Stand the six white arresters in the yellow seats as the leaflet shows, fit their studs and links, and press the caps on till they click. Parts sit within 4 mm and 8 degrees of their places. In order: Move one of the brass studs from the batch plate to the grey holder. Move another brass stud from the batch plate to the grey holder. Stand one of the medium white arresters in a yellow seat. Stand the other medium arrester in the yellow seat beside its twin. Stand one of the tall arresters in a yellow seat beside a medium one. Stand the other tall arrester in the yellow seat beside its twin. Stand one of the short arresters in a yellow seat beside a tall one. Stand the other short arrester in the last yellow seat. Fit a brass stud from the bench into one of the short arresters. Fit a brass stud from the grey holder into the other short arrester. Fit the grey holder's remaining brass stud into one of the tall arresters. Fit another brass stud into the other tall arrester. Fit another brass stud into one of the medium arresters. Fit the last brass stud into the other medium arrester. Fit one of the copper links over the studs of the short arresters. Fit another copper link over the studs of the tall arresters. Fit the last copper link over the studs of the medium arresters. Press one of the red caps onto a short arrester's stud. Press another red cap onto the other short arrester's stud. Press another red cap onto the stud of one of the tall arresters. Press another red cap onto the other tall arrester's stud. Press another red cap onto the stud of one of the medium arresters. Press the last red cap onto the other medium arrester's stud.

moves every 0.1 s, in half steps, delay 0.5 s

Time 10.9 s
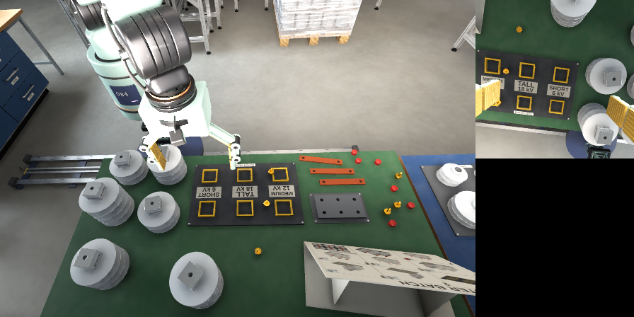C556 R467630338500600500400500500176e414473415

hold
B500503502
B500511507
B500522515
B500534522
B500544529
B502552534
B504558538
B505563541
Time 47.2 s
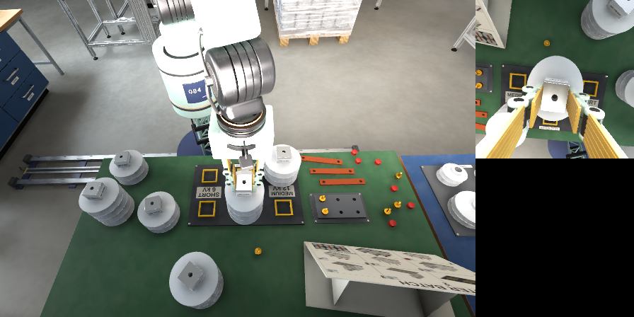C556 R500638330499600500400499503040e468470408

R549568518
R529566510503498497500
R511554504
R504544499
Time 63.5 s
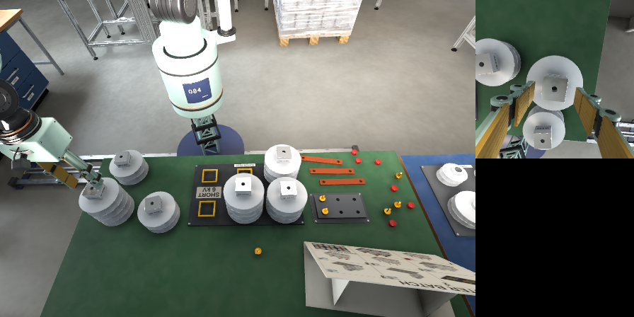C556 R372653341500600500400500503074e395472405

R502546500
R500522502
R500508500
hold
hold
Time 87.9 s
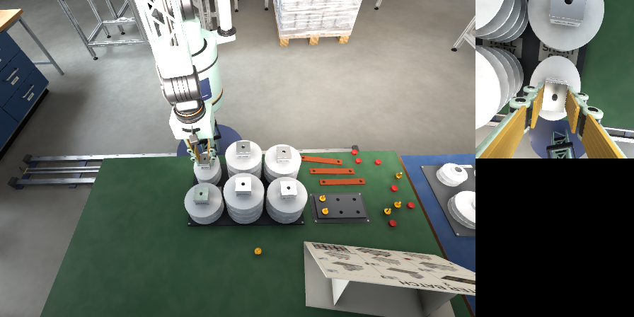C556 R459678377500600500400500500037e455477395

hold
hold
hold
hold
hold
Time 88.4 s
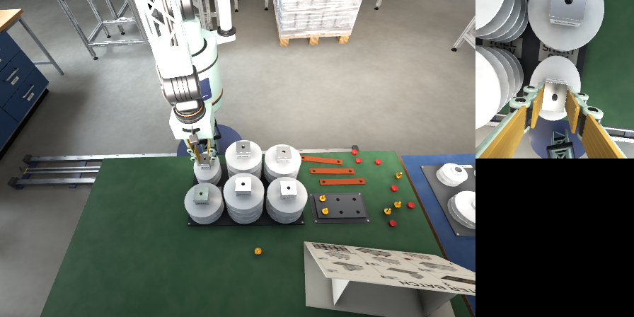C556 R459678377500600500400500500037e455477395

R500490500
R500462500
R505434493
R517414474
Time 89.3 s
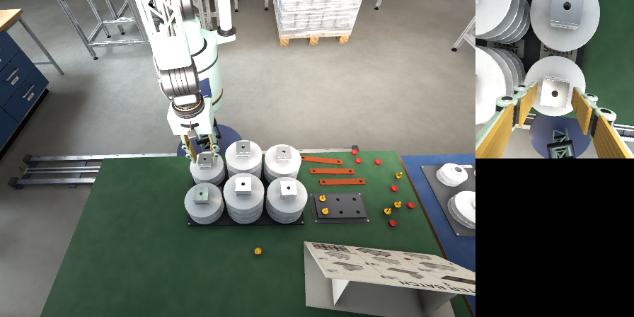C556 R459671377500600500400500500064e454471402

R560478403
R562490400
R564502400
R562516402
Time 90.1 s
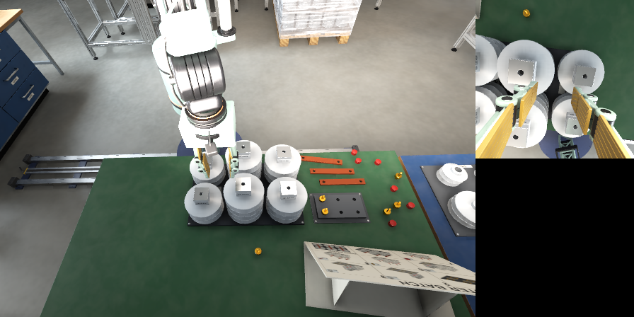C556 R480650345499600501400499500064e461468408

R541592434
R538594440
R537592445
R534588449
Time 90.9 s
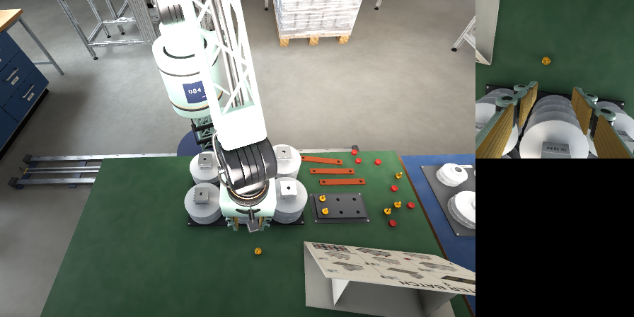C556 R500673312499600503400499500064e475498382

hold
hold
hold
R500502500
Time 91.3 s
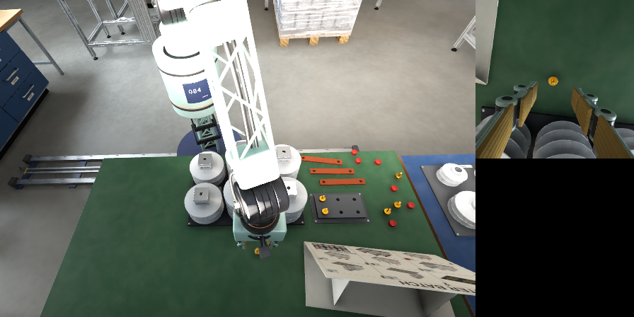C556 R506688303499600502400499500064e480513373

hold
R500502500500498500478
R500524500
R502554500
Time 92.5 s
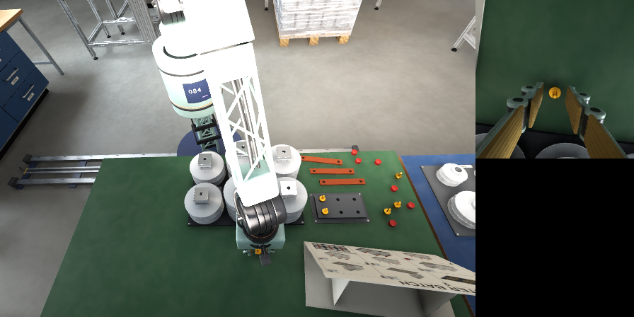C556 R507703302500600501400500499042e482523368

R500500500500500500460
hold
R500500500500500500468
hold
R500498500
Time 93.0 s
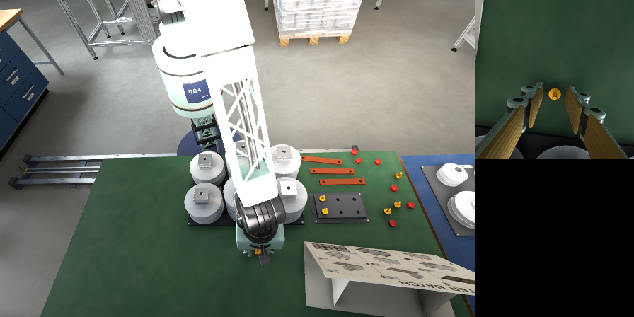C556 R507704302500600500400500499042e482524367

R498476500
R495448503
R483420514
R469410525
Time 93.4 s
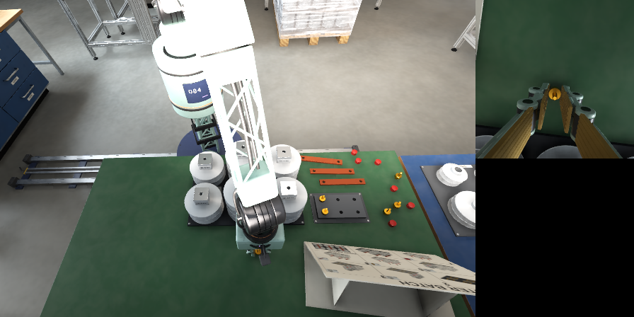C556 R507704302500600500400500499021e482524367

R460408533
R457408536
R452412541
R448416544
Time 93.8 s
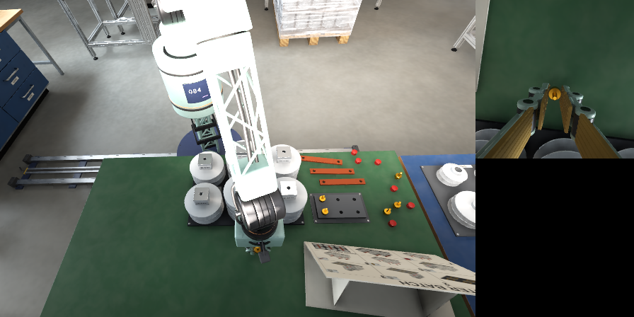C556 R506697303500600499400500499021e481520369

R441424548
R436430553
R431442556
R426452562
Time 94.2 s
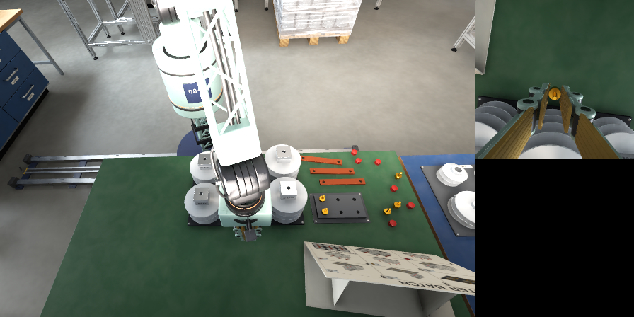C556 R498678310501600498400501499021e475502378

R424466562
R424474562
R433484556
R439490550
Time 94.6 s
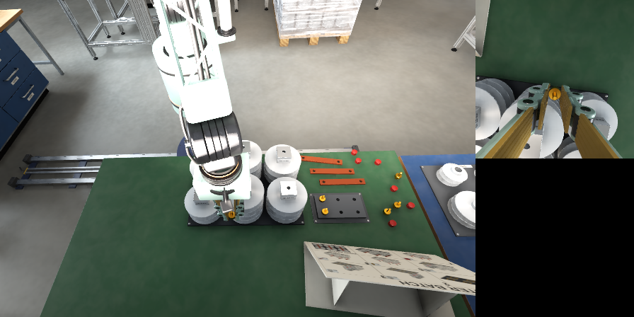C556 R485662320501600498400501499021e466486389

R451496539
R462500531
R476506522
R487508513
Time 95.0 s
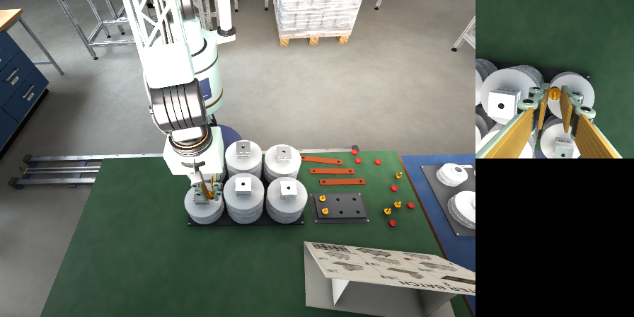C556 R470655333501600498400501499021e456474398

R495508503
hold
hold
hold
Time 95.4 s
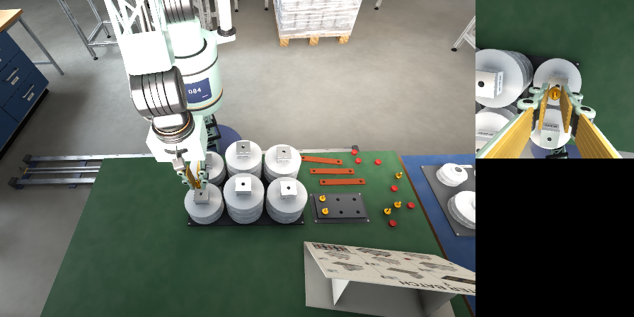C556 R460655340501600499400501499021e449470403

R500524500
R500546500
R502558500
R500548502
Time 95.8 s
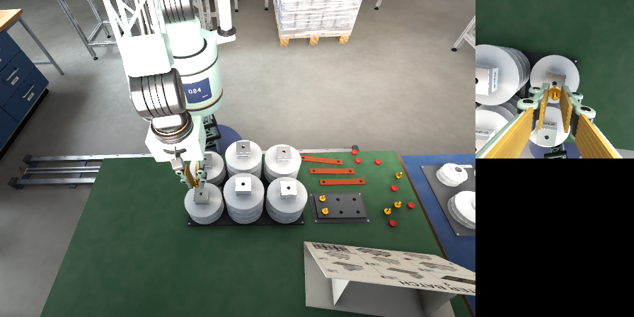C556 R459656341500600500400500499021e449470402

R500538500
R500532500
R500524502
R500518502
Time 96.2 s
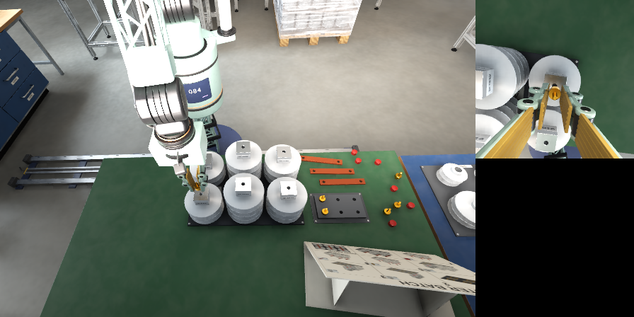C556 R459662341500600501400500499021e449473399

hold
R500502500
hold
hold
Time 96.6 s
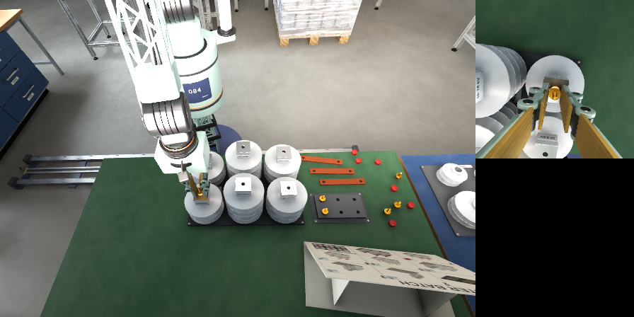C556 R459670341500600500400500499021e451479393

R500500500500500500521
hold
hold
hold
hold
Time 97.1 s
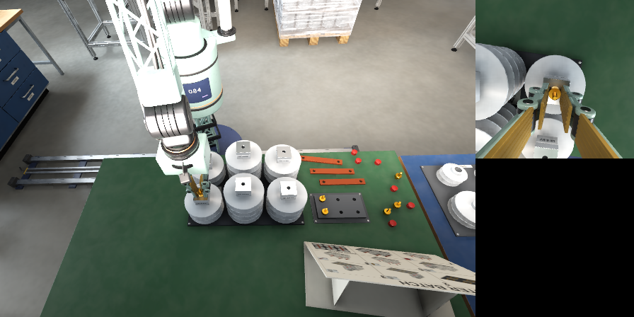C556 R459672341500600500400500499021e451480391

hold
hold
R500480500
R502448500
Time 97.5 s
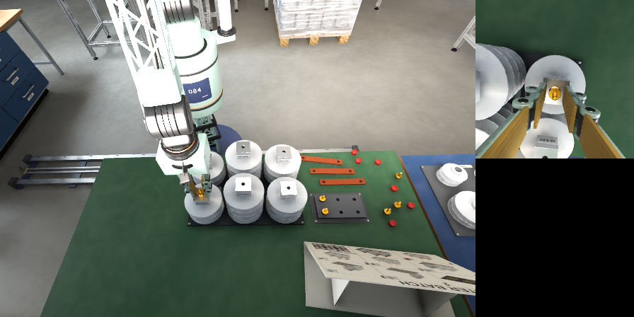C556 R459672341500600500400500499038e451480391

R520422500
R551418499
R583434496
R605452495
R615472493
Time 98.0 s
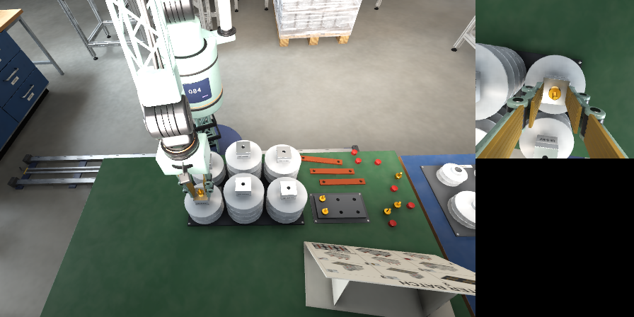C556 R459671341500600500400500499042e451480392

R619486492
R620496494
R620502494
R620506494
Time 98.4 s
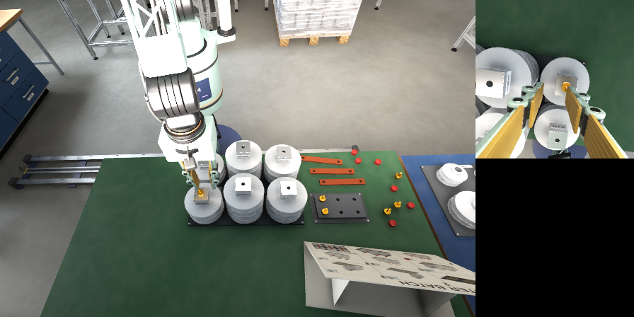C556 R469655341500600499400500499042e455471403

R620510494
R620514494
R620518496
R618522496
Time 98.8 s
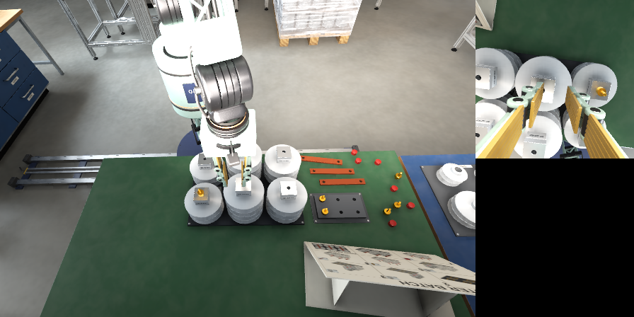C556 R492651340499600500400499499042e469472406

R618526494
R616534495
R614542495
R603556495
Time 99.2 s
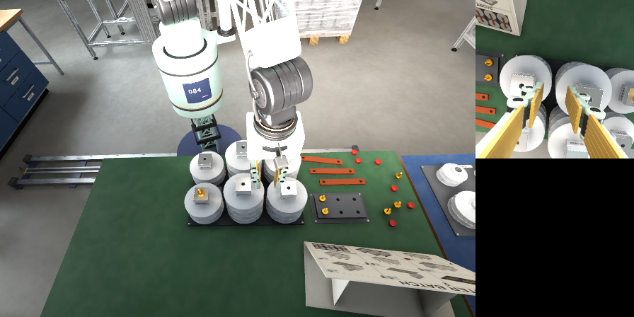C556 R517652338498600500400498499042e483477406

R591574496
R575592496
R561598497
R545592498
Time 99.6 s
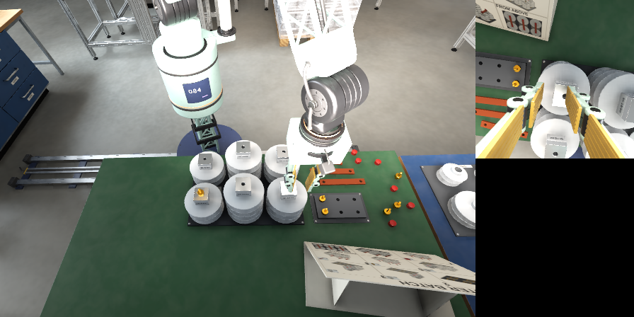C556 R541657338498600501400498499042e498486404

R533578499
R520558500
R510538500
R504520499
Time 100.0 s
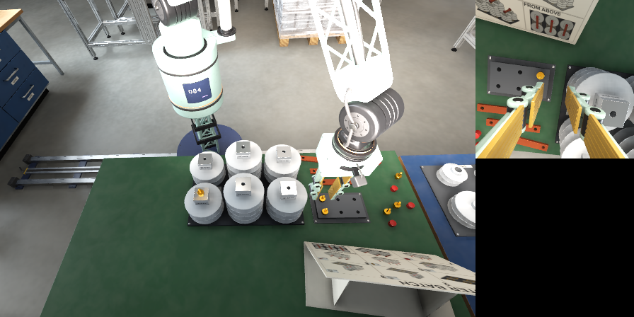C556 R560671336498600501400498499042e512501400

R500508500
hold
hold
R500506500
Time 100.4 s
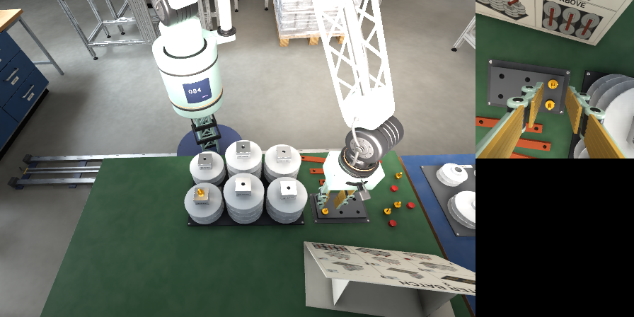C556 R568687336499600501400499499042e520513395

R500532500
R500558500
R502564500
R502548500
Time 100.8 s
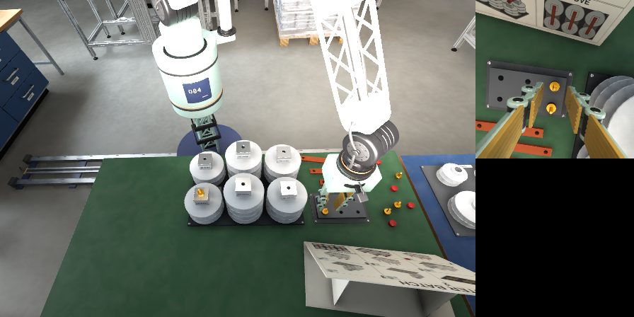C556 R568690336500600500400500499042e521515395

R500524500
hold
hold
hold
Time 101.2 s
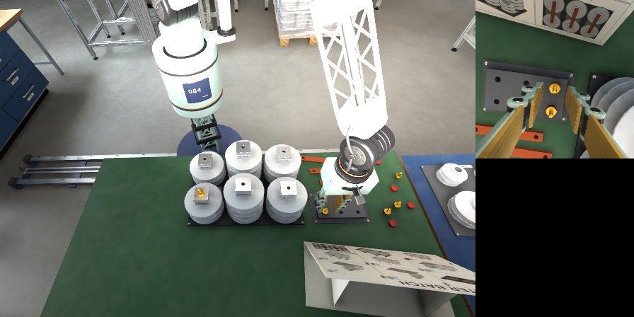C556 R568696336500600500400500499042e522519393

R500502500500500500460
R500500500500500500460
R500500500500500500460
hold
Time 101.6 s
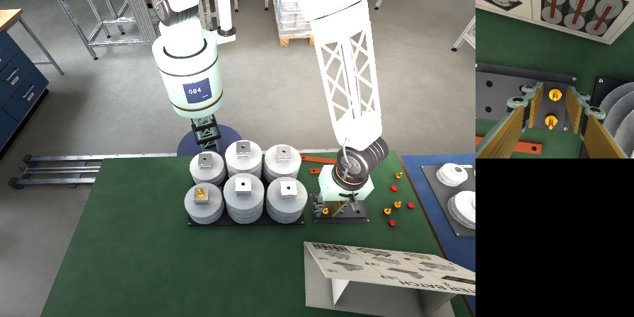C556 R568702336500600500400500499042e524524391

hold
hold
R500494500
R498470500
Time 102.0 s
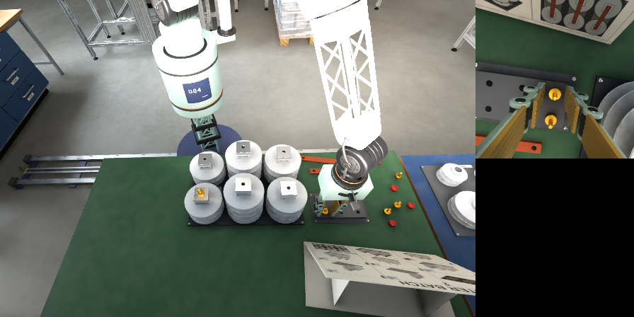C556 R568702336500600500400500499031e523524391

R496440501
R487410505
R475400510
R464396514
R456398516
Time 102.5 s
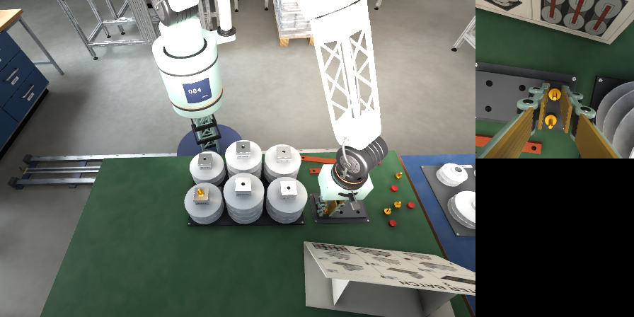C556 R568702336500600500400500499021e523523391

R449406518
R438412524
R426424529
R417436531
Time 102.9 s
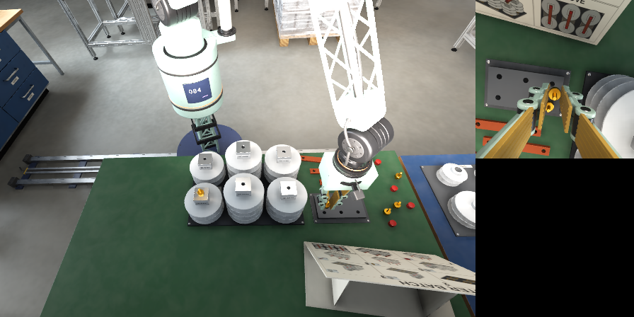C556 R566686337501600499400501499021e518510396

R407450533
R402462538
R398472539
R396478540
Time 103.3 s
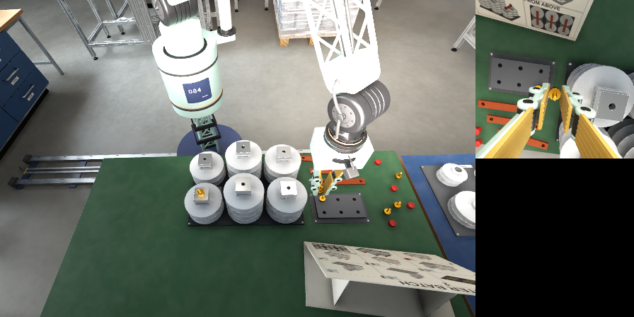C556 R555666341501600499400501499021e507492404

R396484538
R396486538
R396488540
R396488540
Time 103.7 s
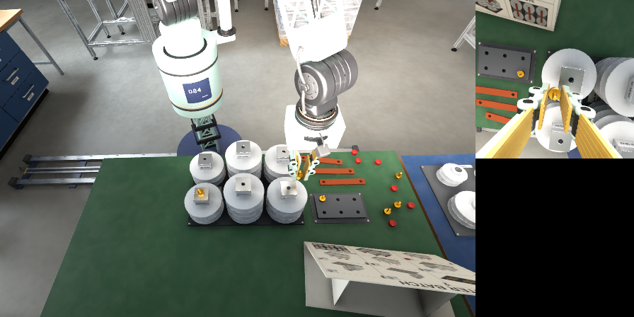C556 R537655348502600499400502499021e494478411

R394490540
R394494540
R394498540
R396504540
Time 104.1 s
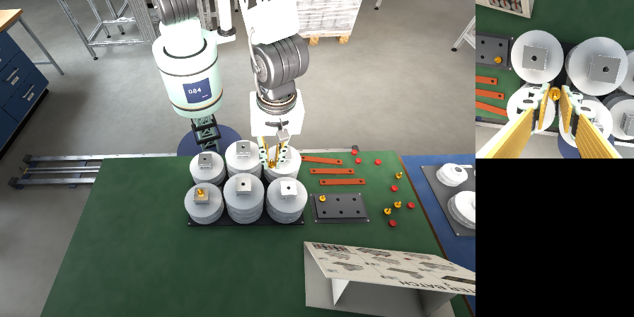C556 R515651356502600499400502499021e481469415

R398510539
R404514538
R415516531
R428518528
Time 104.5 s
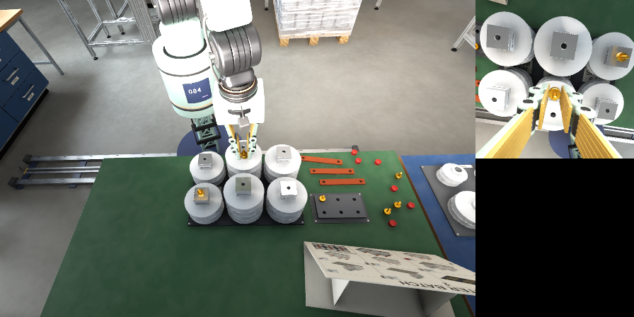C556 R494649364502600499400502499021e469462419

R443520521
R458520515
R474516510
R487514505
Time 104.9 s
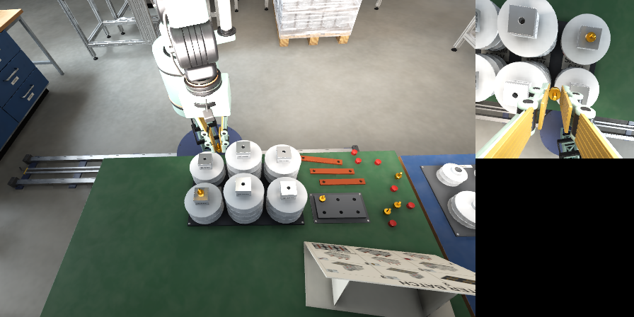C556 R473650372502600499400502499021e457459420

hold
hold
hold
R500526500
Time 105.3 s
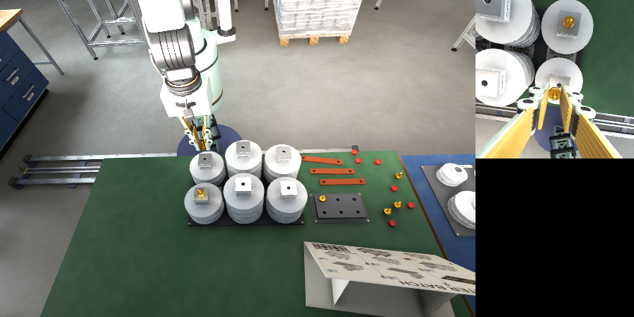C556 R461654377501600500400501499021e451459418

R500550500
R500558498
R500546502
R500536500
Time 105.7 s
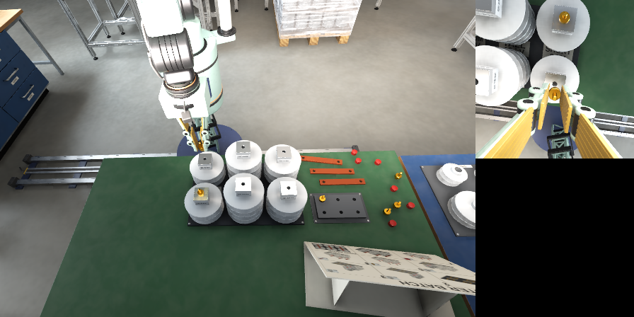C556 R459656377500600500400500499021e451460417

R500534500
R500524502
R500518500
R500508500
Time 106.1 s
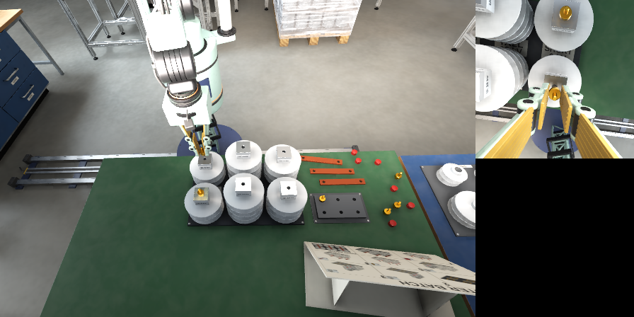C556 R459664377500600501400500499021e452466409

hold
hold
hold
R500500500500500500521
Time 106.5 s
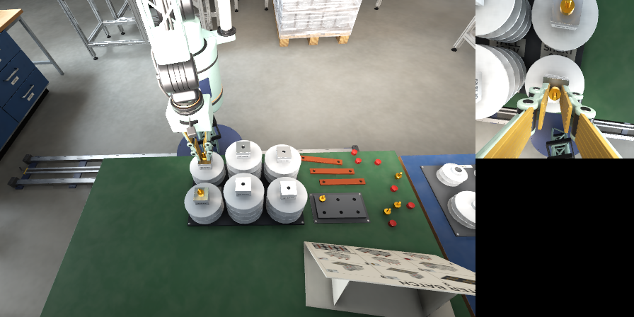C556 R459671377500600500400500499021e454471402

hold
hold
hold
hold
